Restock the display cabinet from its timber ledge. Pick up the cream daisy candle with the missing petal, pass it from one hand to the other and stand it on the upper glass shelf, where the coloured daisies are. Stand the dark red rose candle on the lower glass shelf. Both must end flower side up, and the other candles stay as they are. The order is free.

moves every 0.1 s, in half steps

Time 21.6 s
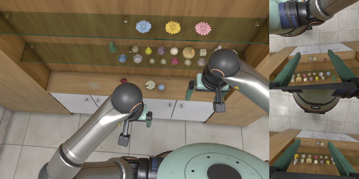C567 R543676314501600500400501509080e597642276 L489676294500600500400500508080e440650254

hold
R500502500 L500502500
R500510500e500510500 L500510500e500510500
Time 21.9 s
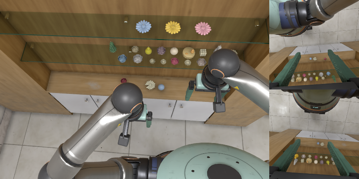C567 R543676314501600500400501509080e597642276 L489676294500600500400500508080e440650254

R500518500e500520500 L500518500e500520500
R500526500e498530500 L500526500e500528500
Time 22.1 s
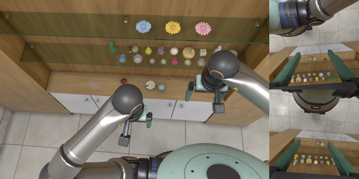C567 R543678314500600500400500509080e597644276 L489678294500600500400500508080e440652254

R500534500e500536500 L500534500e500536500
R500544500e502540500 L500544500e498542500
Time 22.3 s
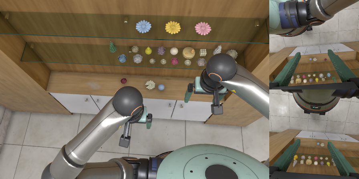C567 R543682314501600500400501509080e597648276 L489682294500600500400500508080e440656254

R500550500e504542499 L500550500e496544499
R500550500e504540501 L500550500e496544499
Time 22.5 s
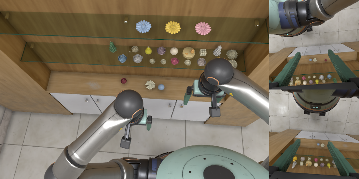C567 R543688314501600500400501509080e598653276 L489688294500600500400500508080e440661254

R500544500e502540500 L500544500e498542500
R500540500e500540500 L500540500e500540500
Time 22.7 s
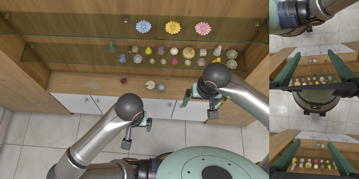C567 R543693314500600500400501509080e598657276 L489693294500600500400500508080e439666254

R500540500e500540500 L500540500e500540500
R500540500e500540500 L500538500e502540500
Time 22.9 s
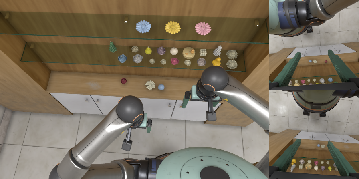C567 R543697314500600500400501509080e598662276 L489697294500600500400500508080e439670254

R500540500e500540500 L500540500e500540500
R500538500e500540500 L500540500e500540500
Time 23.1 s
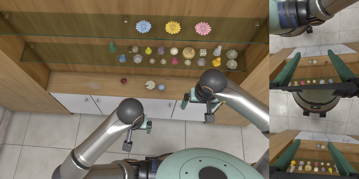C567 R543702314500600500400500509080e598666276 L489701294500600500400500508080e439674254

R500540500e500540500 L500542500e500540500
R500540500e500540500 L500538500e500540500
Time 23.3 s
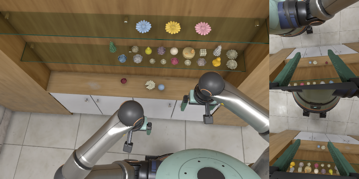C567 R543706314500600500400500509080e598670276 L488706294500600500400500508080e439679254

R500538500e498540500 L500538500e502540500
R500540500e500540500 L500540500e500540500
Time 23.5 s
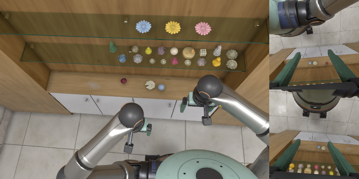C567 R543710314500600500400501509080e598675276 L488710294500600500400500508080e439683254

R500540500e500540500 L500538500e500538500
R500542500e500540500 L500540500e500540500
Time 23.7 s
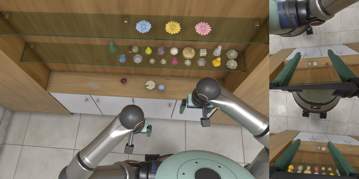C567 R543715314500600500400501509080e598679276 L488715294500600500400500508080e439688254

R500538500e498540500 L500538500e500540500
R500538500e498540500 L500540500e500540500
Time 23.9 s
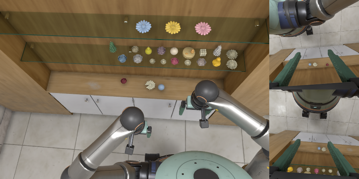C567 R543719314500600500400501509080e598684276 L489719294500600500400500508080e439692254

R500538500e500540500 L500540500e500540500
R500542500e500540500 L500542500e500540500
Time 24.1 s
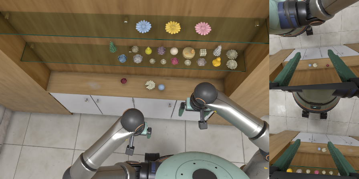C567 R543724314501600500400501509080e598688276 L488724294500600500400500508080e439697254

R500540500e500542500 L500540500e500540500
R500540500e500540500 L500538500e500540500
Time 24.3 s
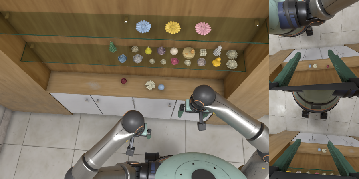C567 R543728315500600500400500509080e598693276 L488728294500600500400500508080e439701254

R500542500e500540500 L500540500e500540500
R500538500e500540500 L500540500e500540500
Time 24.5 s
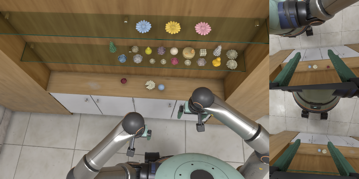C567 R543733314501600500400501509080e598697276 L488733294500600500400500508080e439706254

R500536500e498540500 L500538500e502540500
R500532500e496542501 L500532500e504538501
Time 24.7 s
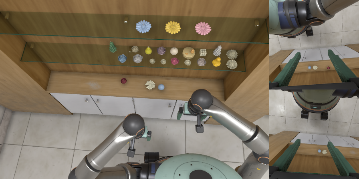C567 R543737314500600500400500509080e598702276 L488737294500600500400500508080e439710254

R500524500e494536499 L500524500e506532501
R500516500e496522499 L500516500e504520501
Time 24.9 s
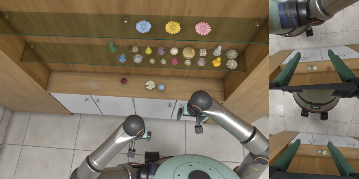C567 R543740315500600500400500509080e597706276 L489740294500600500400500508080e440714254

hold
hold
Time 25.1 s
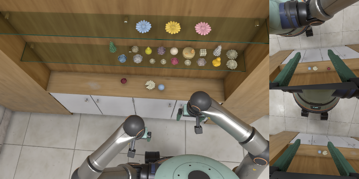C567 R543740314500600500400501509080e597707276 L488740294500600500400500508080e440715254

hold
hold
L498502500
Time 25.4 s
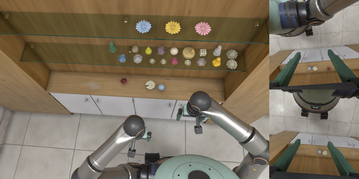C567 R543740315501600500400501509080e597707276 L488740294500600500400500508080e440715254

L489514506502500500500e481512507
L476530512504498499500e467522509
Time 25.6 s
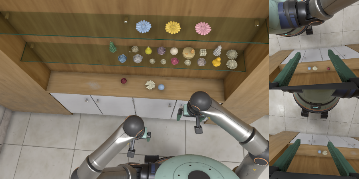C567 R543740314500600500400500509080e597707276 L488741294500600500400500508080e438716255

L459548521506496501500
L446562529508496501500
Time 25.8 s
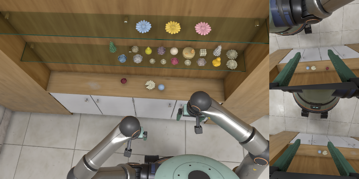C567 R543740315500600500400500509080e597707276 L483747296500600503400500506080e434719255

L440570534510496500500
L437576536512496502500
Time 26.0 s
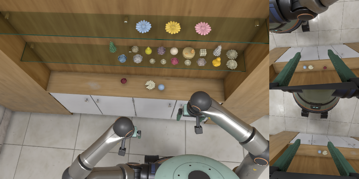C567 R543740315500600500400500509080e597707276 L477754300500600506400500505080e427726256

L439578538512496502500
L441578540510494502500e449574508
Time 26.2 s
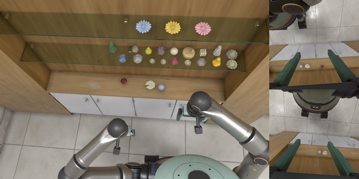C567 R543740314500600500400500509080e597707276 L470763304500599511400499504080e420734257

R500500500 L442578545510494502500e458570501
L445578547512494502500e467564493
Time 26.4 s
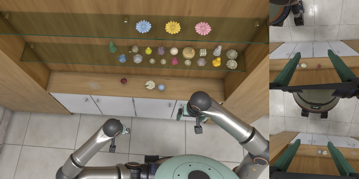C567 R543740315500600500400500509080e597707276 L463772309499599515400499501080e415742257

L449578550512494502500e474558488
L451578552512496502500e481548483
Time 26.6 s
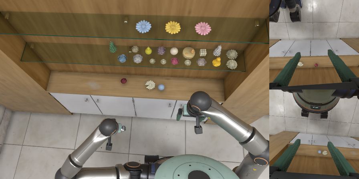C567 R543740314500600500400500509080e597707276 L458780314498598519400498499080e412748256

L454578556512496502500e484546486
L459576559515494504500e487540492
